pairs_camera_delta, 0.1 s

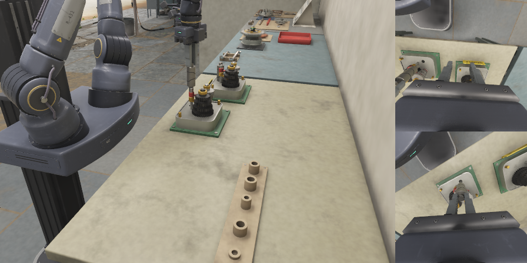R -22 -236 1042, -1 87 49, 63 -38 68, 15. L -44 -343 1211, 0 87 49, 29 -46 84, 41. Base. Camera 1358, 0 -87 -49

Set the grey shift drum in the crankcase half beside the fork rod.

R: position x=+0 y=+25 z=+15 rotation rx=+0.0 ry=+0.3 rz=+0.3 grip=-15 | L: rotation rx=+0.0 ry=+0.0 rz=-0.1
